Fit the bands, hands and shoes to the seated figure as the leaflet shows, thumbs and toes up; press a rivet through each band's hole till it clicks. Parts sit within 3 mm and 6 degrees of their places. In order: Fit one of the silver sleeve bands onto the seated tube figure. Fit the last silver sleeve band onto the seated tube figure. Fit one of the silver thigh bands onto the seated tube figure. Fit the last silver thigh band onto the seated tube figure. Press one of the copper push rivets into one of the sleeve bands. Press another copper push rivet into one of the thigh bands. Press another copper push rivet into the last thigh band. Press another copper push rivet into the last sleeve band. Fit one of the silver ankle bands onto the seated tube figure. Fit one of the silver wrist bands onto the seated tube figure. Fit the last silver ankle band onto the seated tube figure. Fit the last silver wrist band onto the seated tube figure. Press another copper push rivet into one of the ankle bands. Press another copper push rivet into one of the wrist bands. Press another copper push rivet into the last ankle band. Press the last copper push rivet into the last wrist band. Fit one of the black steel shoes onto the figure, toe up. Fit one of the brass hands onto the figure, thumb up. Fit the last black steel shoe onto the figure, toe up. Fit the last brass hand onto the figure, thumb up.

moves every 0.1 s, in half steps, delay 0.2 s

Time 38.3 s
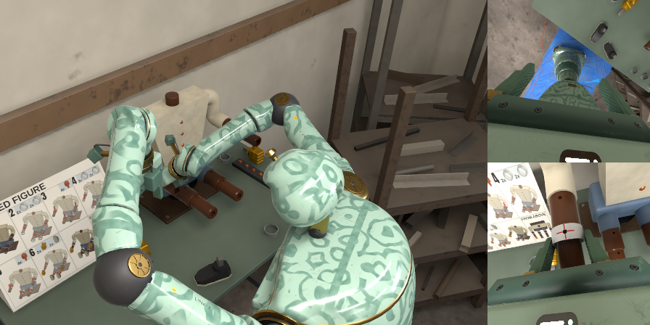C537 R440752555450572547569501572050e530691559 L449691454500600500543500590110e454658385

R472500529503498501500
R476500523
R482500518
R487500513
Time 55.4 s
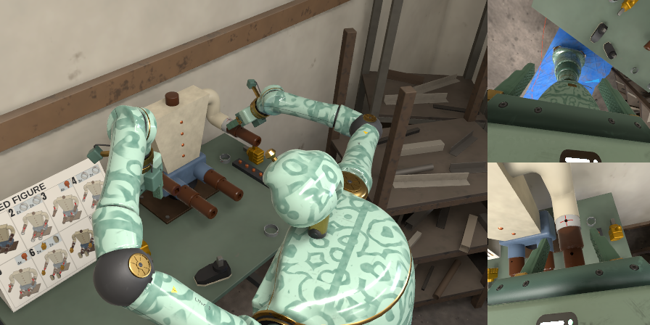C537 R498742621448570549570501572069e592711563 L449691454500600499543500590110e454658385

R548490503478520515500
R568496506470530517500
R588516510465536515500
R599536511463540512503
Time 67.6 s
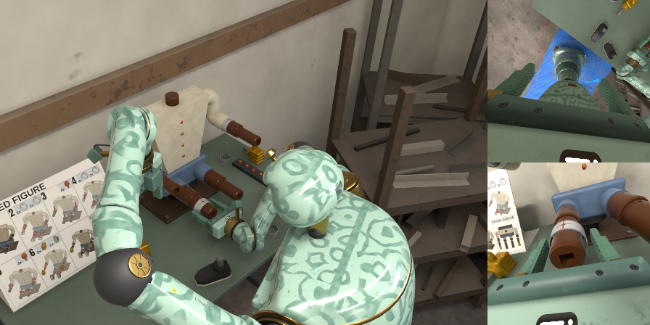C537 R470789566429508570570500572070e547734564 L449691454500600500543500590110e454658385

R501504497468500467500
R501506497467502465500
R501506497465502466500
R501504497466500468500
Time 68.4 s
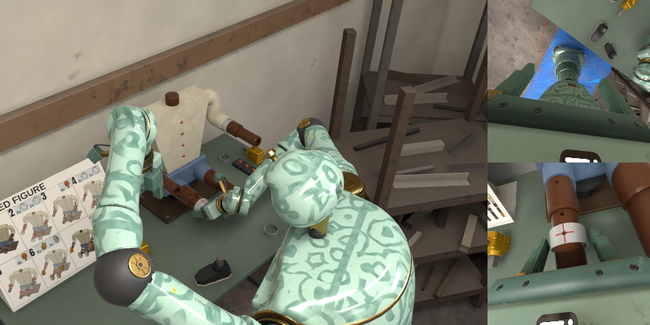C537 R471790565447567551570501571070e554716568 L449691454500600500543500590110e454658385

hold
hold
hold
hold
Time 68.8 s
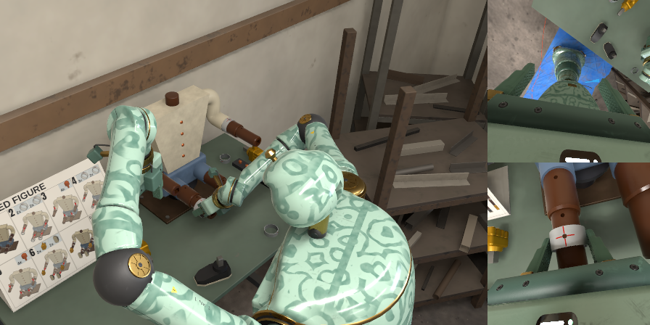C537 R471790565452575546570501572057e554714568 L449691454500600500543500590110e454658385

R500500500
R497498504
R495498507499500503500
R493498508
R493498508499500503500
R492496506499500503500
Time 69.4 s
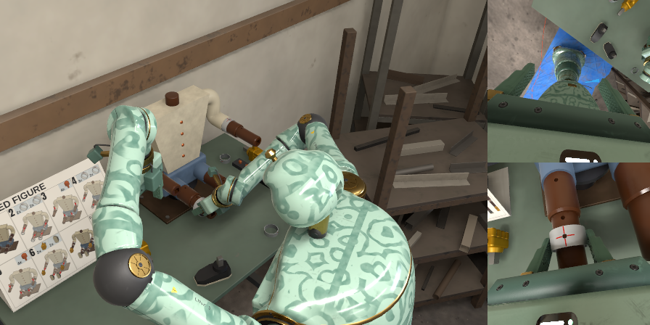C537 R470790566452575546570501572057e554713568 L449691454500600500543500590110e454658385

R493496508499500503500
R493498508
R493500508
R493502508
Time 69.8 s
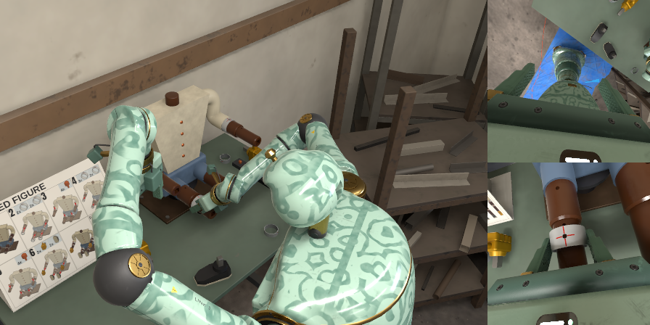C537 R468789568450574545570503572057e554713568 L449691454500600500543500590110e454658385

R492502506
R492502506
R493502508
R494500505
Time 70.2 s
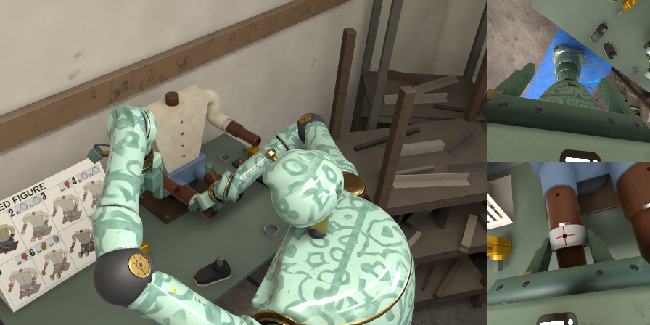C537 R466789569450574545570503572057e553713568 L449691454500600500543500590110e454658385

hold
hold
hold
R495500507
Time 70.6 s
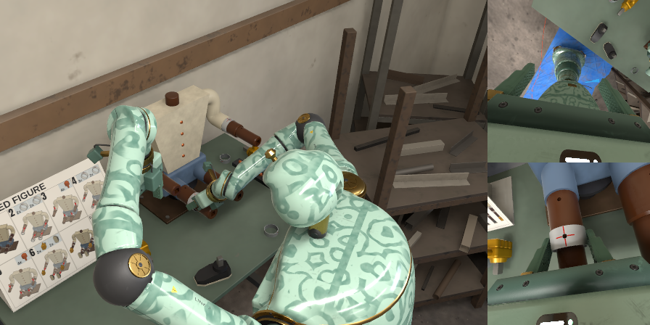C537 R465789571450574545570503572057e552713568 L449691454500600500543500590110e454658385

R484500517
R475502526
R469502531501500502500
R470500530
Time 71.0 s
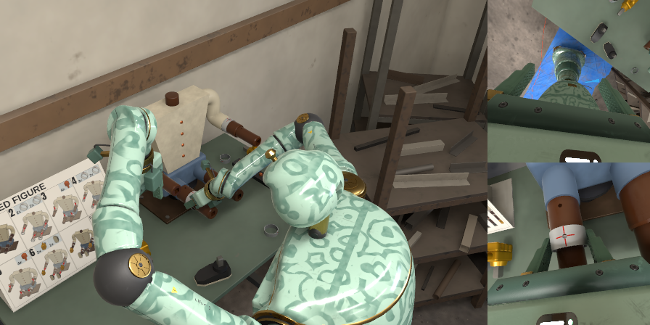C537 R463789573450574545570503572057e551713568 L449691454500600500543500590110e454658385

R477500525
R482500518
R487500513
R491500509
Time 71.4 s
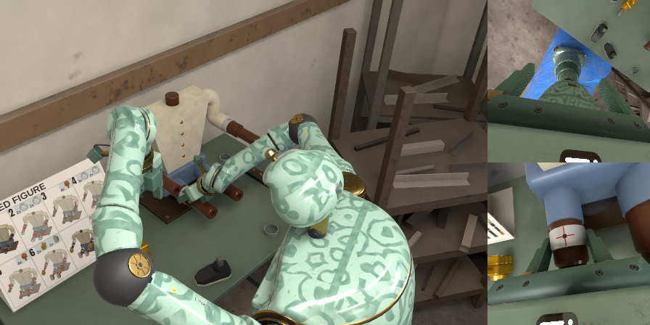C537 R456789579450574545570504572057e547713567 L449691454500600500543500590110e454658385

hold
hold
hold
R500502500500500500500
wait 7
R500502500500500500519
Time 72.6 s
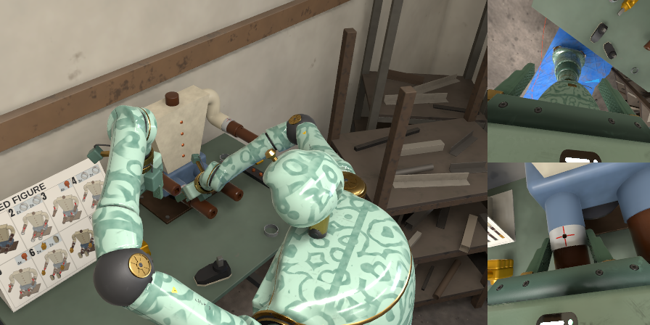C537 R455789580450574545570504572057e545713567 L449691454500600500543500590110e454658385

hold
hold
hold
hold
R508490494
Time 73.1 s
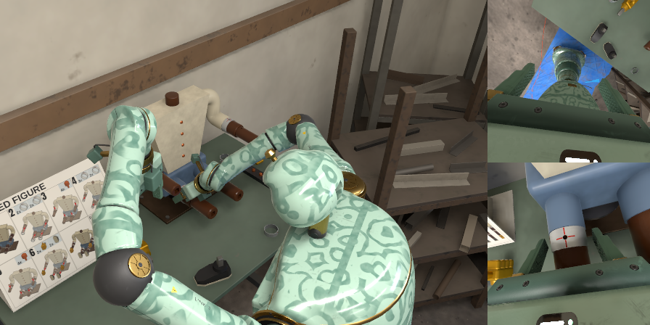C537 R455789580450574545570504572076e545713567 L449691454500600500543500590110e454658385

R517476485
R525462479
R531456473
R522466478
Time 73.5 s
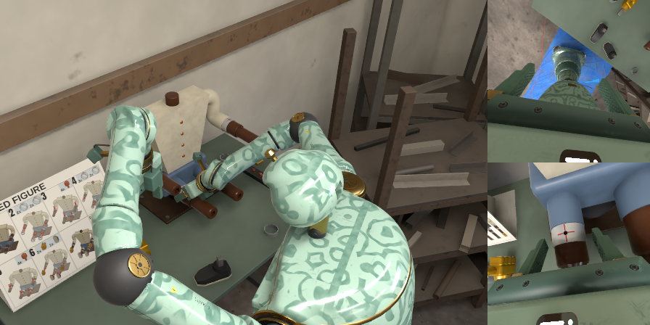C537 R457785578450574545570504572076e548712567 L449691454500600500543500590110e454658385

R511486490
R501500497500500500500
hold
hold
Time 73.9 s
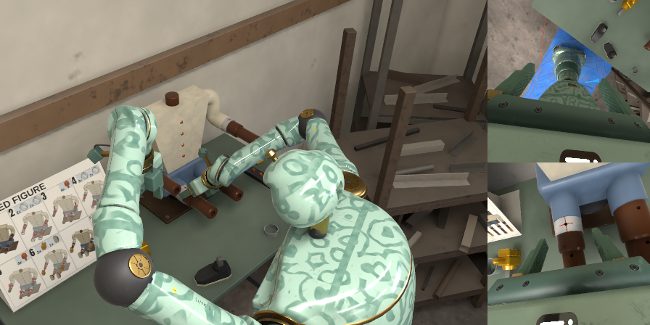C537 R461779575450574545570504572076e553709568 L449691454500600500543500590110e454658385

R507494488496504504500
R512484470491510509500
R515474445484518517500
R518472424476524523500
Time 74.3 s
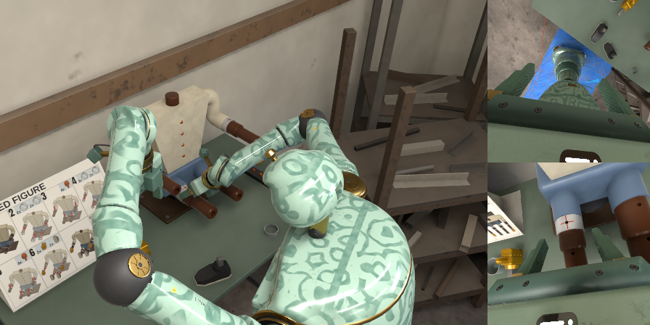C537 R462778573449574544571507570076e554710568 L449691454500600500543500590110e454658385

R518474411470528526500
R515482408467530528500
R507488414463532529500
R501494421461534530500e479506497
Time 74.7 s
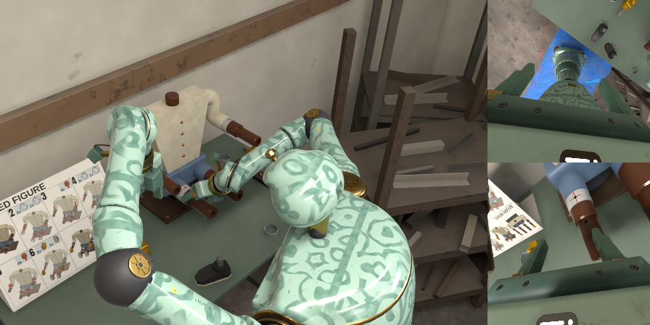C537 R466772557444573540579531553076e557710569 L449691454500600500543500590110e454658385

R495500431461534528500e474506497
R490504440460536527500e469512495
R488506448460538527500e468520494
R484508454461540529500e465520493
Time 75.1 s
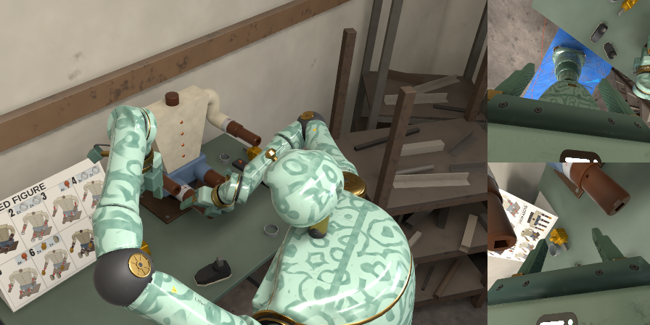C537 R466771541439571535579559519076e553712568 L449691454500600500543500590110e454658385

R483510457461540529500
R481510458461540529500
R480510461461540529500
R478512464461540529500
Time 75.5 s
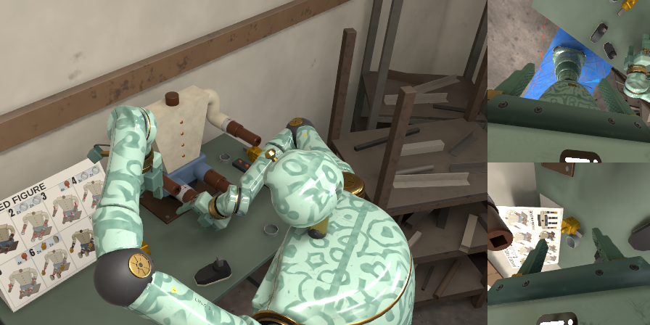C537 R462772531434568533564573477076e545716567 L449691454500600500543500590110e454658385

R472512467463540529500
R467514469463540529500
R458520474463542529500
R451524477464544527500
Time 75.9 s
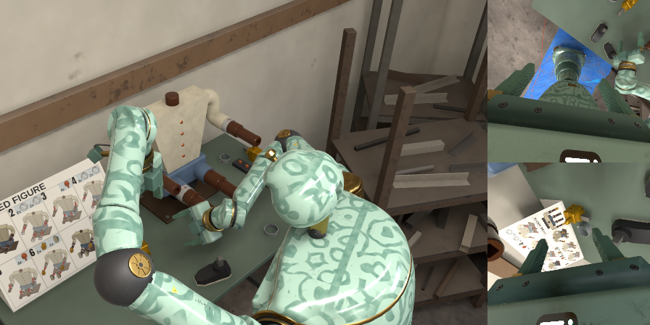C537 R456774523431563535536572441076e537724563 L449691454500600499543500590110e454658385

R445528478466544526500e446544458
R441532480467546523500
R439534481467548523500
R439534481467548523500
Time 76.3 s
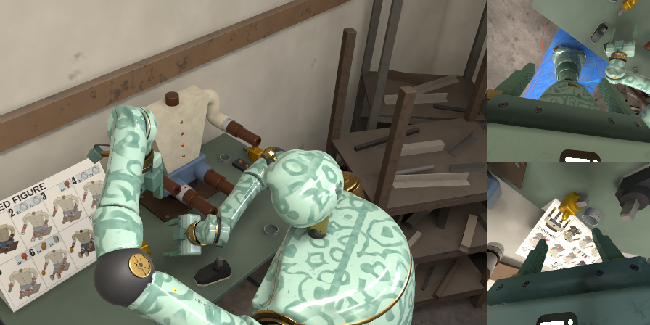C537 R445780519431560541499556417076e527735556 L449691454500600499543500590110e454658385

R442534482469548522500
R445532485468548520500e457534436
R445530485468548520500e459526435
R446530486469548522500e460522433
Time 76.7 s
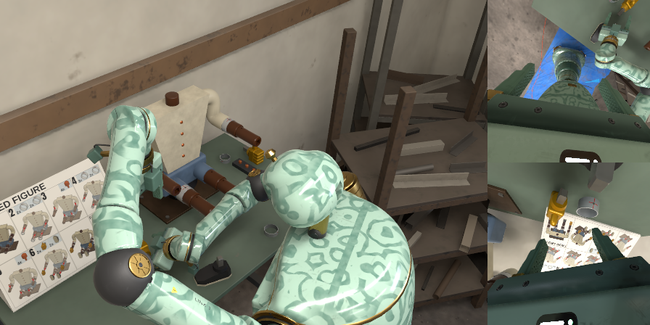C537 R432787515439561551460532414076e516746543 L449691454500600499543500590110e454658385

R450536489472546520500e462520432
R453542490475542517500e464512431
R462542499481530512500
R471536510492514506500
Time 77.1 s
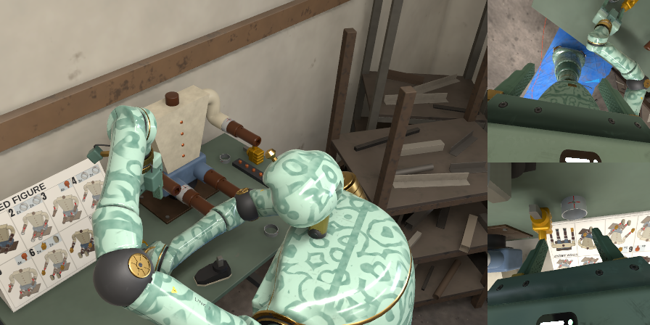C537 R421794512449565557429506430076e507751528 L449691454500600499543500590110e454658385

R484524512
hold
R498502501498500501500
hold
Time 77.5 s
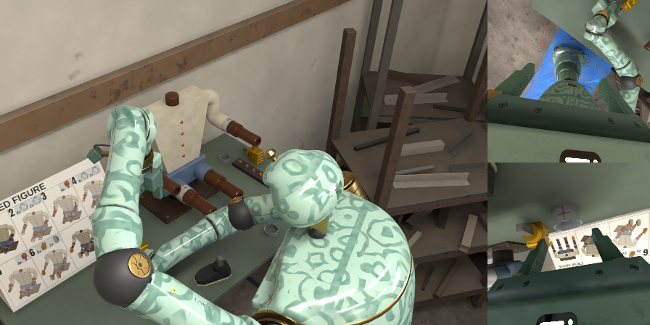C537 R416800513453567558422499438076e503752519 L449691454500600499543500590110e454658385

R500502500
R496514509502496499500
R489530519502492499500
R485540523500492500500
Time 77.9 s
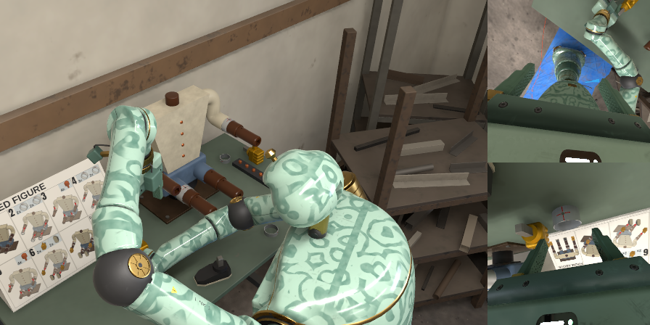C537 R416801513453567557422498438076e503752519 L449691454500600500543500590110e454658385

R482540522500494500500
R483536520
R484532517
R488522512
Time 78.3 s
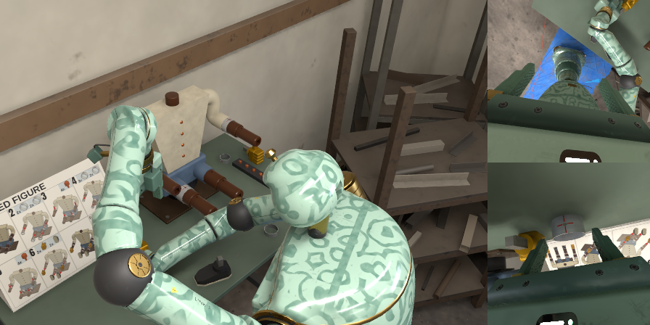C537 R412809518451567556425499434076e503752519 L449691454500600500543500590110e454658385

hold
R500502500
R502502499500500500479
hold
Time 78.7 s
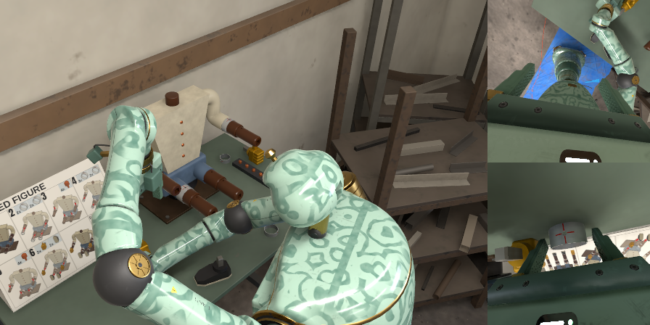C537 R410812520450567556425499434076e501752515 L449691454500600500543500590110e454658385

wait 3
R500502500500500500496
hold
hold
R500480500
R503456496499496498500e503482532
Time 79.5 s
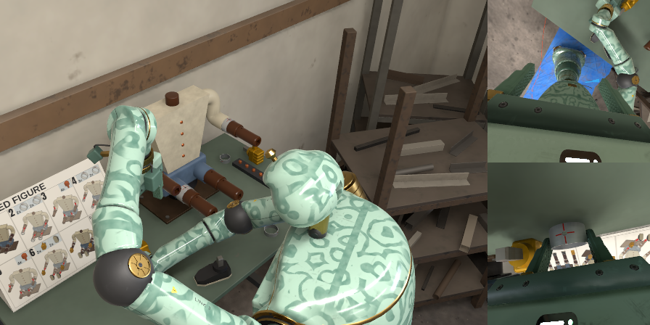C537 R410812520451567556425499434057e501752515 L449691454500600500543500590110e454658385

R508442489501484493500e508476552
R517442485506470486500e517476561
R533452490510456479500e527476572
R546462497512448474500e537470580
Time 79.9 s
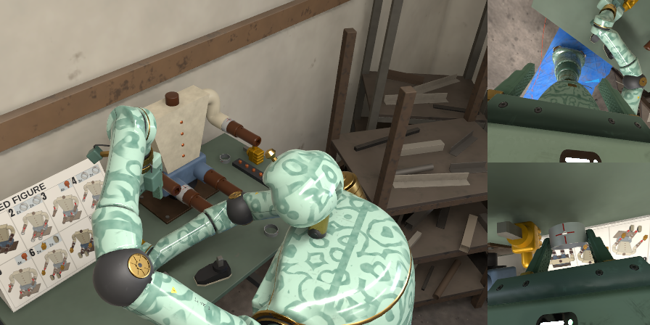C537 R411803519448568552431502428057e502749522 L449691454500600500543500590110e454658385

R557472507515446472500e545466582
R566480512518444473500e551464580
R574482519518444473500
R580486525518444473500
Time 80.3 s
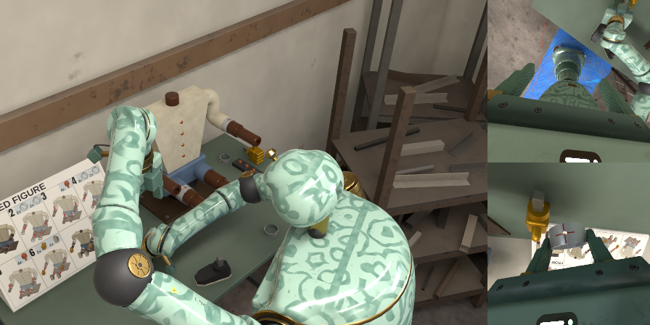C537 R422794519443573538464520409057e510743538 L449691454500600500543500590110e454658385

R584486530519444475500
R589486532522444476500
R592488532522444478500
R593488534523444479500
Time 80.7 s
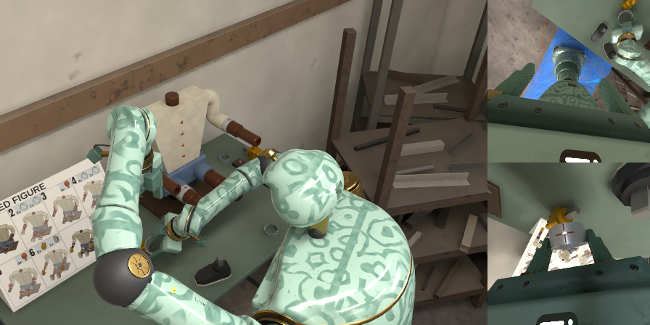C537 R439790524443578525509536407057e524735554 L449691454500600500543500590110e454658385

R595492533524444481500
R592492532527444482500
R591492531527444482500
R588494532527446482500
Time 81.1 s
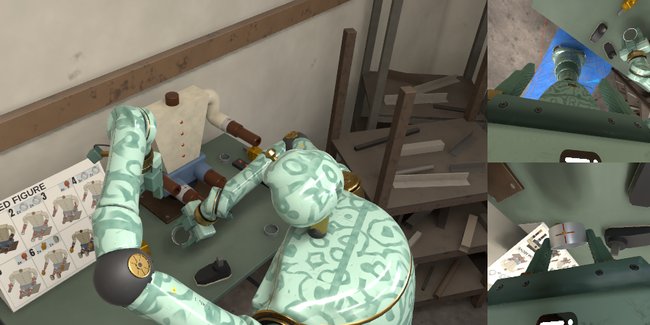C537 R458787531445582516549548427057e543727564 L449691454500600500543500590110e454658385

R584498534530446483500
R581500538530448485500
R577502542530450485500
R572504547532452484500
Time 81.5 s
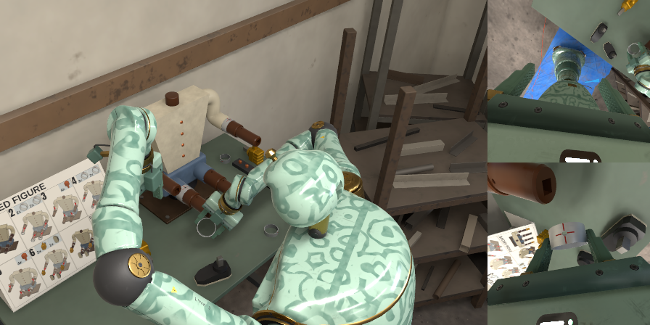C537 R476786539449585513578552465057e562720568 L449691454500600500543500590110e454658385

R563506551537452484500
R559510556540454487500
R550510560543456488500
R544510561545458487500
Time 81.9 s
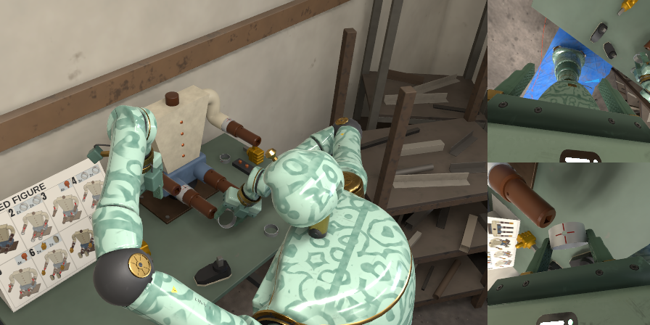C537 R491786549453586517588547508057e579716567 L449691454500600500543500590110e454658385

R537510562548460485500
R530510561549462487500
R528508557547464486500
R525506550542468486500
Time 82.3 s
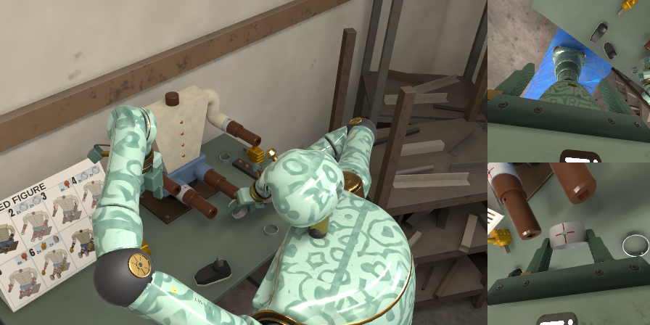C537 R500788563453582532583528549057e589714564 L449691454500600500543500590110e454658385

R521506539532476488500
R516504523523484493500
R510504511512492496500
hold
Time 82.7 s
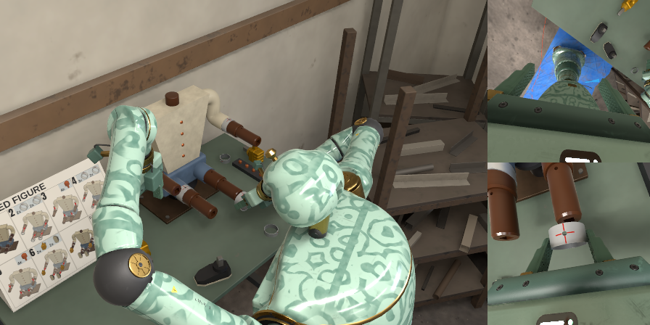C537 R505789572452576544571504570057e593713563 L449691454500600500543500590110e454658385

R500502500
R500502500500500500500
R498500501500500500490
R491500509
R482498518
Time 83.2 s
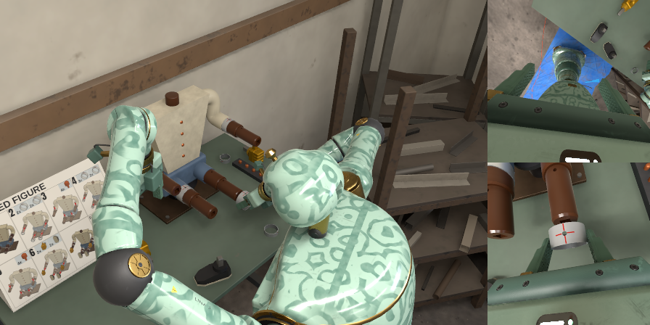C537 R505789573452575545570501572057e594713562 L449691454500600500543500590110e454658385

R478500524
R472500529
R459500538
R449502550
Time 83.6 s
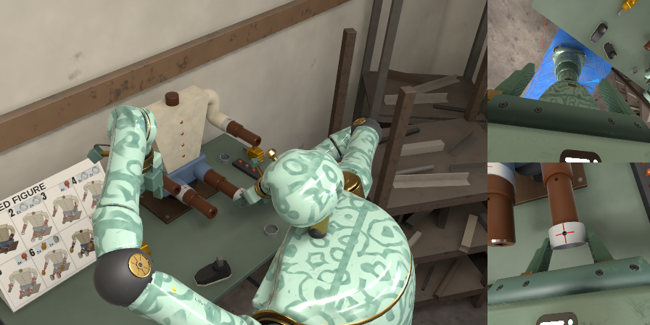C537 R502789577452575545570501572057e592714563 L449691454500600500543500590110e454658385

R452502546
R464500536503500501500
R480498519
hold
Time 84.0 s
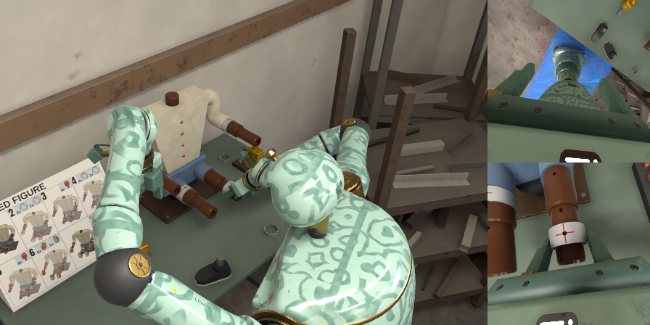C537 R492789586452575545570501572057e584716566 L449691454500600500543500590110e454658385

R502500499500500500500
R502502499
hold
hold
